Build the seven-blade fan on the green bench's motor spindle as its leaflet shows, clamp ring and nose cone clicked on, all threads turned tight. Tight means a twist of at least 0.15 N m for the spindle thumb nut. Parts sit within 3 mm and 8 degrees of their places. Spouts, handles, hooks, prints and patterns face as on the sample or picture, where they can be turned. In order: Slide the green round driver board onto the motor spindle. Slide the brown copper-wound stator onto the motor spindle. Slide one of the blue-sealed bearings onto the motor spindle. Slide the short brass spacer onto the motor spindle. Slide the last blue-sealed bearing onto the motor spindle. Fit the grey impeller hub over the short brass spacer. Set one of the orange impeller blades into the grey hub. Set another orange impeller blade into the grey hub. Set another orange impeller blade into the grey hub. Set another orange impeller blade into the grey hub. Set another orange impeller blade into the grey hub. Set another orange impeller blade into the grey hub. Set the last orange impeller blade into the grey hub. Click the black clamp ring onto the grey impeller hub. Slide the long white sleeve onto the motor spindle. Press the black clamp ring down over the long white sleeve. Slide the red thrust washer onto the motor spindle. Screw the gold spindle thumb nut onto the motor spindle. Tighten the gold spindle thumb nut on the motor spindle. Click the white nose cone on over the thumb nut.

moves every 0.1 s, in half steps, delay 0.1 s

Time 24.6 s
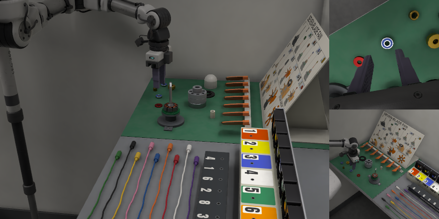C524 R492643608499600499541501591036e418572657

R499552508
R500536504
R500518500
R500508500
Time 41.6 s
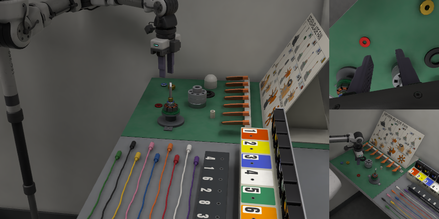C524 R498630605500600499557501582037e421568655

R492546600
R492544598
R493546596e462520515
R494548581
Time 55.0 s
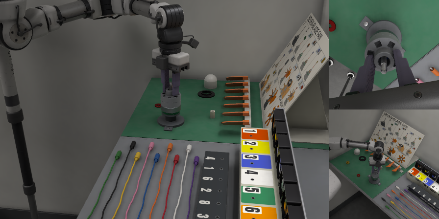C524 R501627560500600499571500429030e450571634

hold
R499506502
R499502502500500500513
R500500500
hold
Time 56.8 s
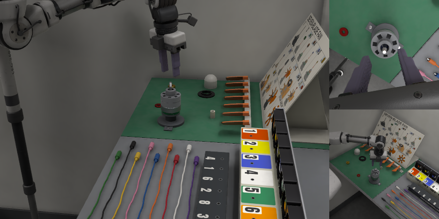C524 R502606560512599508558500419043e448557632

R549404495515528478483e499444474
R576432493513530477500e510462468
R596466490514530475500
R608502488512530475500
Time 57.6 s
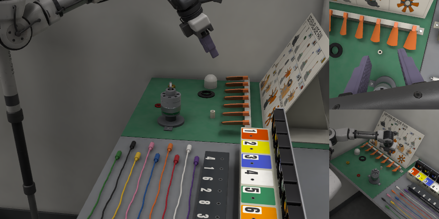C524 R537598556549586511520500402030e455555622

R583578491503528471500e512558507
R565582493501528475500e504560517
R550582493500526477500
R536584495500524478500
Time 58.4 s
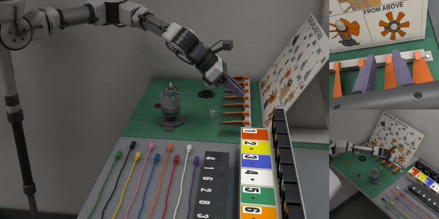C524 R555631554574566489486500401026e455579629

R501544498
R500522500
hold
hold
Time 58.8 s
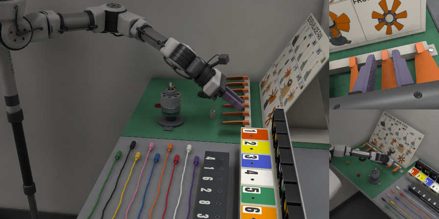C524 R555637554576564486483499401026e454584630

hold
R507504498500500500494
R514510497
R519514496
R519514496500498500500
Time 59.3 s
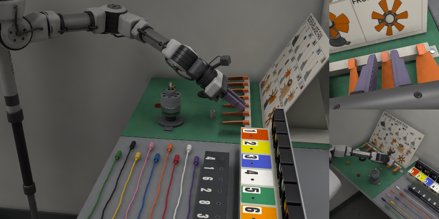C524 R557638553576564486483499401020e455585628

R516512498
R511510498
hold
hold
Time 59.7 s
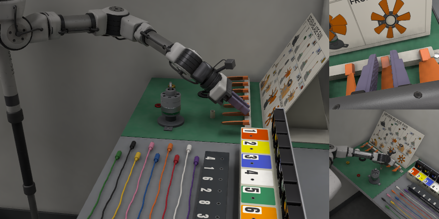C524 R560640553576564487484499401020e456587626

hold
R500500500500500500480
hold
hold
hold
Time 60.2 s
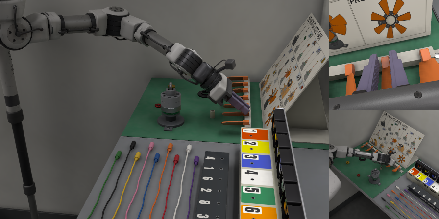C524 R560640553576564487484499401012e456587626

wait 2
R500494500
R500482500
R497462501
R495442502
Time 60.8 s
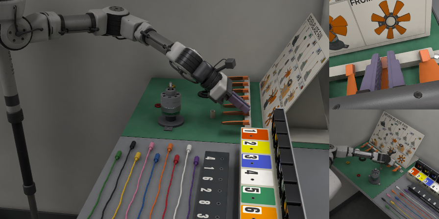C524 R560638553576564487484499401011e456584626

R481426504500502500500
R459414506499504502500e475434531
R433420508501508503500e462434543
R411434513500510504500
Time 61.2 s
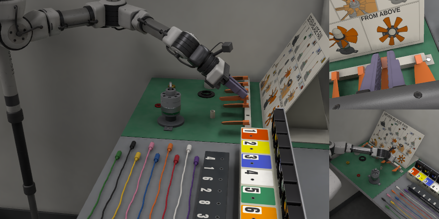C524 R554623554576564486482499402011e451573632

R400452515500512504500
R395460515502512505500
R392464514502512505500
R390466513502512507500
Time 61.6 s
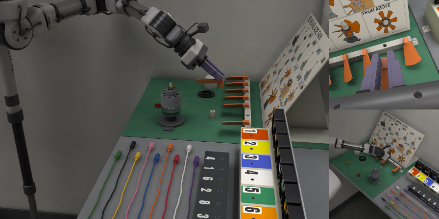C524 R534613557573566481474500403011e439565643

R391464516500510506500
R391464516502512505500
R394472515502512505500e422466536
R401484513502512505500e423474533
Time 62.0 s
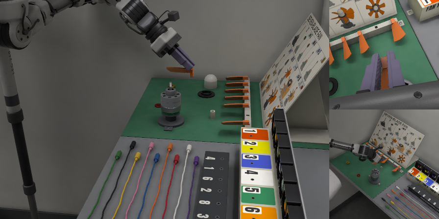C524 R512605560569569476467500406011e423559652

R418508511500508504500e438494528
R445536509501506503500
R471554504
R487564499
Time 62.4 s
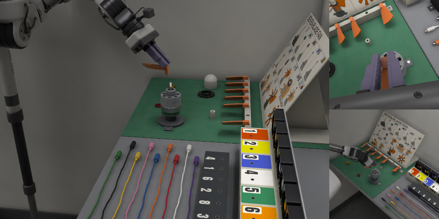C524 R497608562566570473462500408011e415560657

R496560499
R498548499
R500530500
R500514500
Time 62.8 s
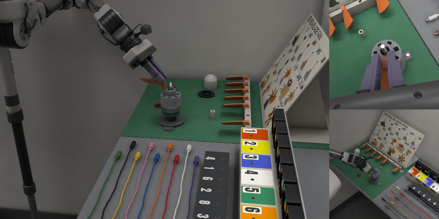C524 R496619562566570472461500408011e416567657

hold
hold
hold
R500504500
R500510500
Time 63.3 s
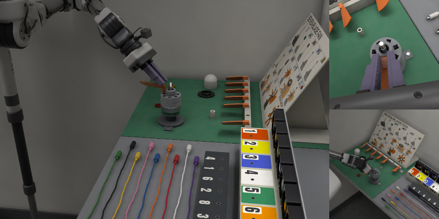C524 R496620562566570473461500408011e416568657

R500512500498500499500
R500510500497500497500
R498510499498500495500
R497508501498500495500
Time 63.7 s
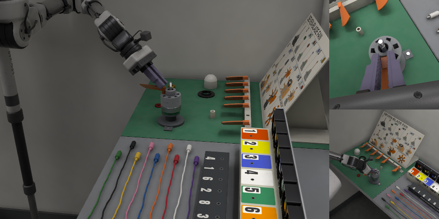C524 R496622562567569472461500408011e416571658

hold
hold
R500502500
hold
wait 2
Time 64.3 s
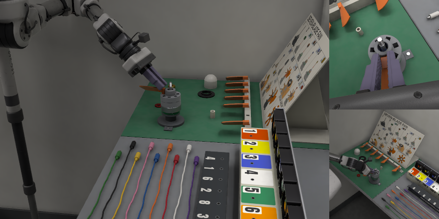C524 R496623562568567471461499408011e415573658

R500504500501500498500
R500508500499502497500
R500516500499504497500
R500522500
R502524501
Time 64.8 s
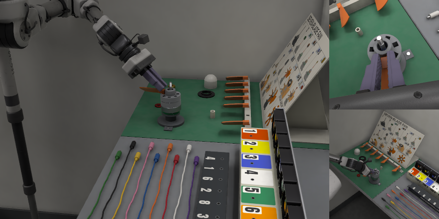C524 R496625562569566469460500408011e414575659

R502526501
R502528501
hold
hold
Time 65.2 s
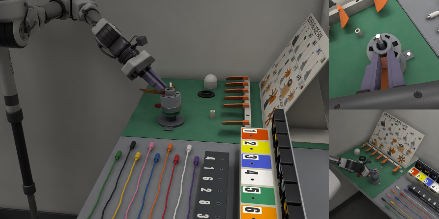C524 R496625562570564469459500409011e413577659

R504518500
R503508499
R503504499502496507500
R503500499502492507500
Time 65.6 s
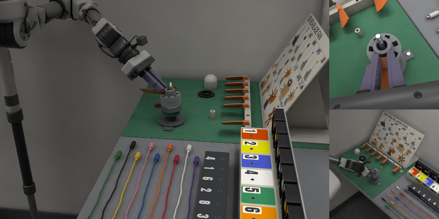C524 R496625562569565469460500408011e414575659

R501498498502484505500
R500498496502476505500
R499498491502468505500
R501498492502464505500
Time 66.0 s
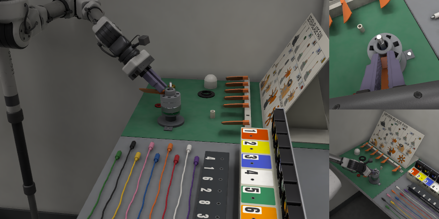C524 R496625562570568479472499404011e422575656

R501498492500464504500
R500498494499464504500
R500500494499464502500
R500500494502462501500
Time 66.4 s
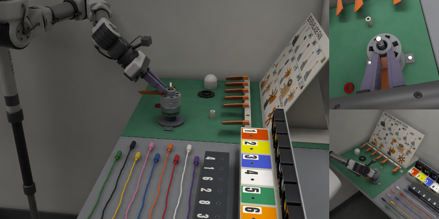C524 R496624560570571497497499400011e435576648

R501500492502462501500
R501500492500464500500
R500500494500464500500
R500500494500464500500e551492445
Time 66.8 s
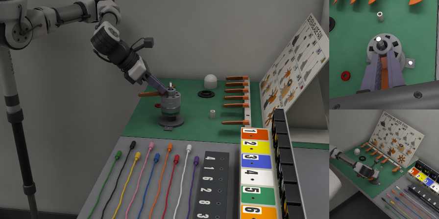C524 R496625559569571516523500403011e447577638

R503500493500466500500e546472447
R502500494500470500500e537460448
R501500496500478500500e525464463
R501500498500486500510e515474473
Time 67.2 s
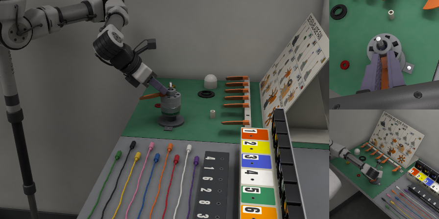C524 R496625558563571531544500410011e454571628

R500500500500494500503
R500498500
R500486500e497470497
R503470497e494444498
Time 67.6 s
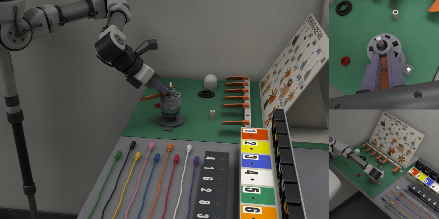C524 R497624558562571534548500412016e455567626

R516444493501506498500e489436496
R534428490501512498509
R565444482501520498500
R590476472501528496500
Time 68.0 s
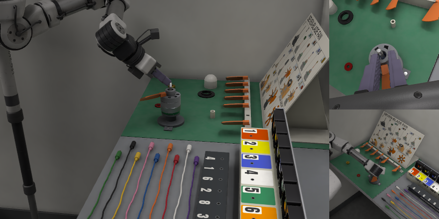C524 R501613556564570531543500410014e453557626

R605514467502532494500
R605536466502534494500
R605548466500534496500
R604548465500534496500e517538489
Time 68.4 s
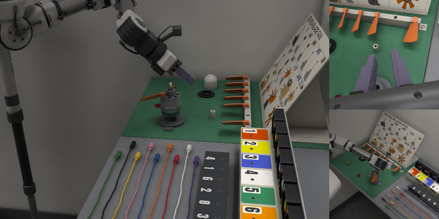C524 R522616550571568517523500403023e455563625

R604550465500534494500e516534487
R604550465500534494500
R603552467500534494500
R598550467498534495500
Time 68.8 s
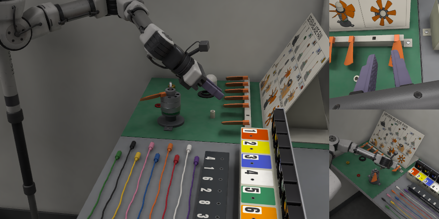C524 R543626543575566500500500400023e459570620

R578556474500528496500
R554558482500520496500
R528554489
R510540495
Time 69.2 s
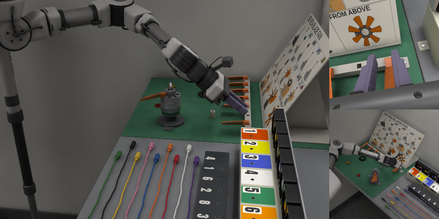C524 R557636538576564487483500401023e462578616

R503522499
hold
hold
hold
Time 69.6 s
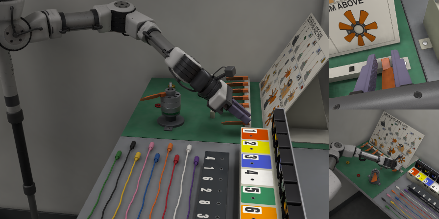C524 R558640537576564487483500401023e462580616

R498500499500500500477
hold
hold
hold
hold
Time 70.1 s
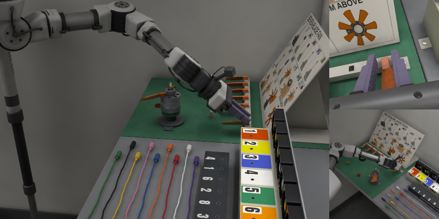C524 R558640537576564487483500401016e462580616

hold
hold
hold
R500494500
R500482500
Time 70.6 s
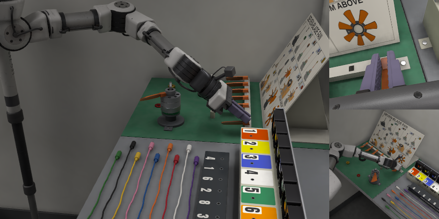C524 R558640537576564487483500401011e462580616

R499464502
R497444503
R489426506500502500500e491448512
R477408510499504502500e480432524
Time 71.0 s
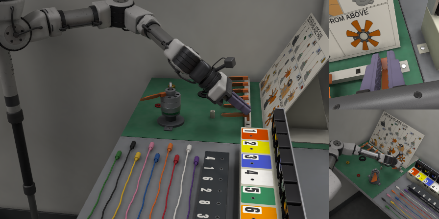C524 R557630538576563486483500402011e461573618

R457406518501504503500
R437416525500506504500
R419436531500508504500
R408454538502510505500
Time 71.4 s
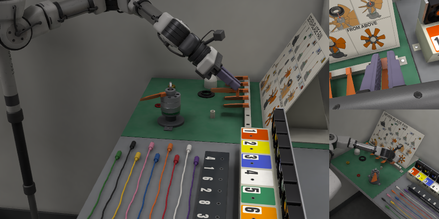C524 R545613543574565483479499402011e453561627

R399472540502512505500e430458565
R396484541502512505500
R394490543502512505500
R394490541502512505500
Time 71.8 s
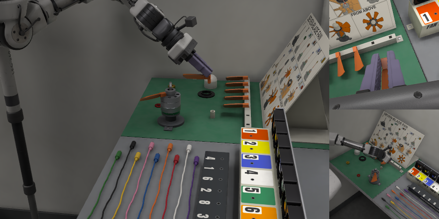C524 R524608551571567479471500404011e438554640

R394492543502512505500
R394494541502510507500
R407504537500510504500e418520552
R426522530500508504500e438544545
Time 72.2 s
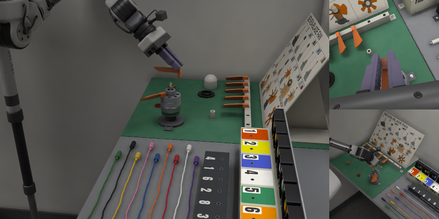C524 R504606559567570475464501407011e420552651

R452544520501506503500
R475558510
R490558503
R497546501
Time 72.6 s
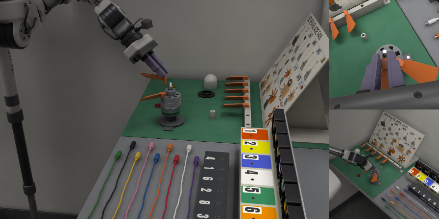C524 R497616562566570473461501408011e416561656

R500530500
hold
hold
hold
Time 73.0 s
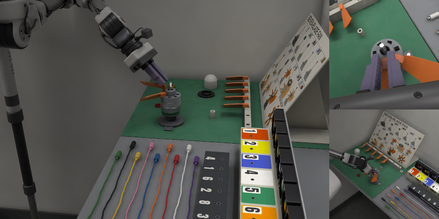C524 R497620562566570473461501408011e417564656

R498504499
R496508499501502498500
R496512499
R497510501500502496500
R497510501498500495500
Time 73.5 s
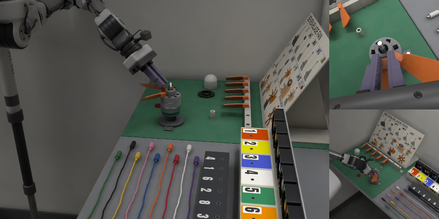C524 R496622562566569472460501408011e417566657

R497510501496500494500
hold
hold
hold
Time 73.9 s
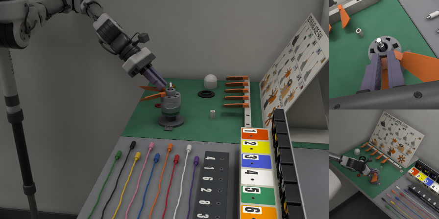C524 R496623562568567471460501408011e415569658

R500510500500500500500
R499522502498500499500
R500528500
R500526500
R500528500
